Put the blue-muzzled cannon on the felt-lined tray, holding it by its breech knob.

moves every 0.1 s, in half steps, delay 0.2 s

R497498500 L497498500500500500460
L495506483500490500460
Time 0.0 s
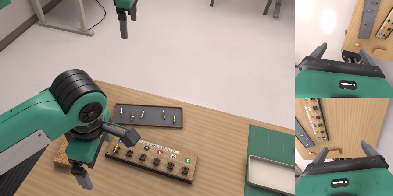C548 R475626315500600500476500403110e397584265 L488619442500600500477500403110e429577512

L492522459500474500460
L490536433500464500460
L489542417500462500460
L487546412500460500471e536498442
L487548412500460500500
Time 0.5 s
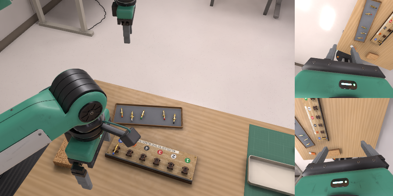C548 R475626315500600500476500403110e397584265 L487624432499600500496500400037e432578508

L487548412499460499500
L487550415499462499500
L487552415499462499500
L489550415500460500500
L488552416500460500500e530512423
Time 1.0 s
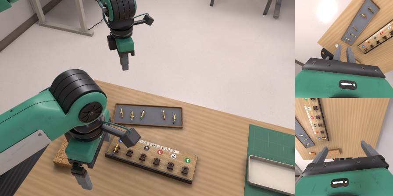C548 R475626315500600500476500403110e397584265 L485637411499600500529500404018e441579493

L487554415499462499500
L487554417499462499500
L488556419499460499500
L491560422499460499500
L489562423499462499500
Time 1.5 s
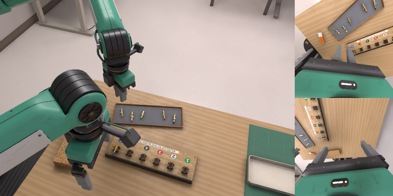C548 R475626314500600500476500403110e397584265 L482653386499600500564501423018e449582473

L489562429500462500500
L490560436499462499500e509534427
L491554449499460499500e504528442
L493544463499460499500e502524455
L497528479497472500500
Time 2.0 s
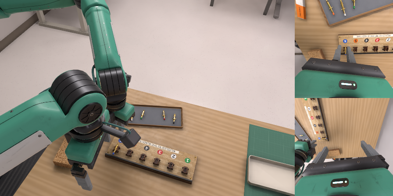C548 R475626314500600500476500403110e397584265 L480670367500600501587501451018e452590454

L499512493499488499500
L499500501
L497498503500500500500
hold
L499498501
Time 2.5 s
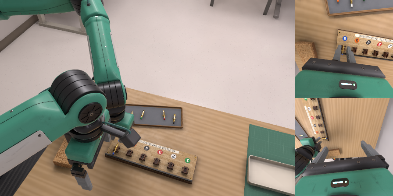C548 R475626314500600500476500403110e397584265 L479675362500600500594500466018e452594448

hold
hold
L497494503
hold
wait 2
L501520504
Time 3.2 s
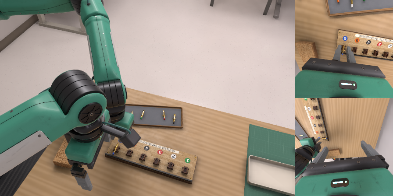C548 R475626314500600500476500403110e397584265 L479674363500600500594500466018e452593448

L504540507
L501538507
L500522503
L499508501
hold
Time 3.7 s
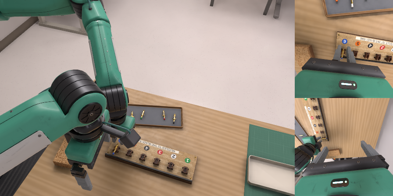C548 R475626314500600500476500403110e397584265 L480681363499600500594501466018e453597448

hold
hold
L499500501500500500482
hold
L497498500
hold
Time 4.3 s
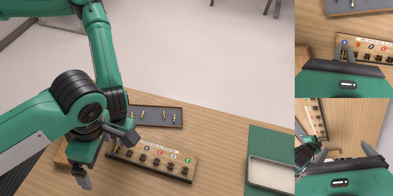C548 R475626314500600500476500403110e397584265 L480682363500600500594500466018e453598448

L497490500
L497480500
L504468510499498499500
L517460528500494500500
L533460545500490500500
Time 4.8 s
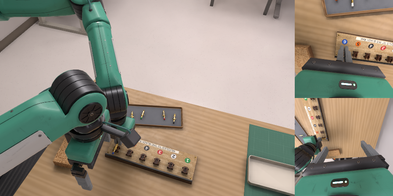C548 R475626314500600500476500403110e397584265 L480681363500600500594500466003e453597448

L547468560500488500500
L556478573500488500500
L559484576500488500500
L558492577500488500500e497500538
L559500576500488500500
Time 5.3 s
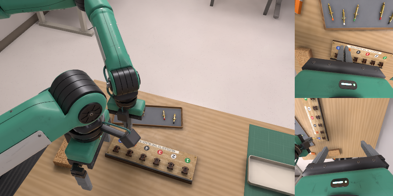C548 R475626314500600500476500403110e397584265 L489672375500600500597500474003e452593458

L556506573500488500500
L554512570501488499500
L546514561501488499500
L536518548501488499500
R497498500 L521516529500492500500
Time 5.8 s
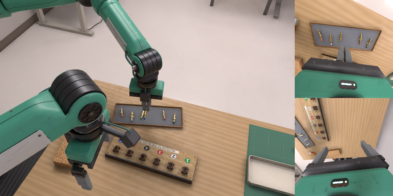C548 R475626314500600500476500403110e397584265 L505673395499600500599501485003e451595467

L507508513
hold
L497496500
hold
hold
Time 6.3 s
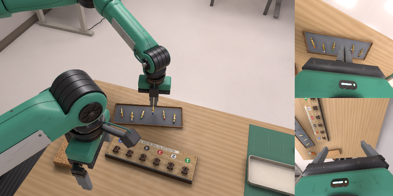C548 R475626314500600500476500403110e397584265 L511676402499600500600501491003e451597470

hold
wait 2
L497520500
L497542497
L497546500
L497534500
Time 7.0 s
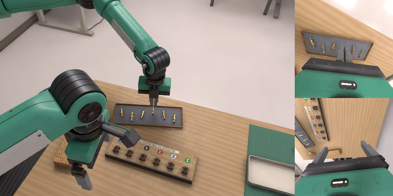C548 R475626314500600500476500403110e397584265 L511679402499600500600501491003e451598469

L499520501
L497510500
L499502501
hold
hold
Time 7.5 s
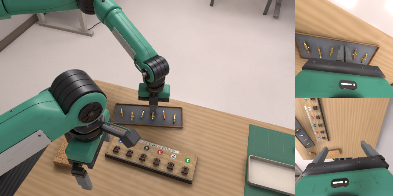C548 R475626314500600500476500403110e397584265 L511686401499600500600501491003e452603468

L497498500
L497498500499500499511
hold
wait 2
L499494501
L499476501
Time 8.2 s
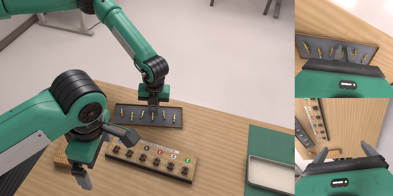C548 R475626314500600500476500403110e397584265 L510686402500600499600500491014e452603468

L499454501
L497424500e500458497
L497404500e497448500
L497402500e497456500
L497422503501498501500
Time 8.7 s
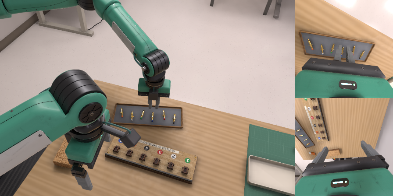C548 R475626315500600500476500403110e397584265 L511678402500600499600500491014e451597470

L499454501
L500482500
hold
hold
hold
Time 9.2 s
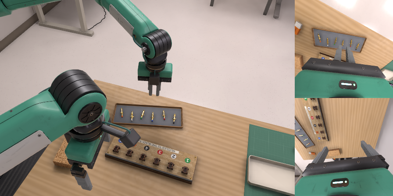C548 R475626314500600500476500403110e397584265 L511661402500600500600500492014e450589471

hold
hold
hold
hold
hold
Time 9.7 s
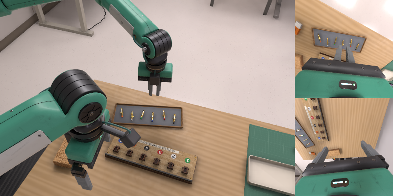C548 R475626314500600500476500403110e397584265 L511661402499600500600501492014e450589471

hold
hold
hold
hold
hold
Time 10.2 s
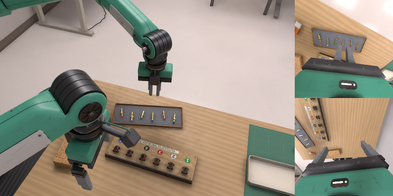C548 R475626314500600500476500403110e397584265 L511661402499600500600501492014e450589471

done
